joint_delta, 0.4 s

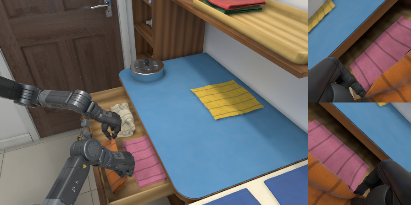R joints 46 27 -58 99 20 -75 50, 524 -89 732, 0 0 -100, 99 13 0, 0, tips 15 37 125, 17 51 126, 7 45 62, -10 43 56, -22 41 51. L joints 39 25 -46 99 19 -75 39, 529 113 729, 0 0 -100, -99 14 0, 0, tips 15 -30 125, 18 -44 123, 6 -45 63, -10 -43 56, -22 -42 51. Torso joints 237. Base. Camera 468 -643 1470, 24 75 -61, 94 -33 -3

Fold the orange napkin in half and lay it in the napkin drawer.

R513467499393501568469500t501513496i501489496m500500500r500500500l500500500 L523467497392501566471500t501490498i501505498m500500501r500500500l500500500 B500500500
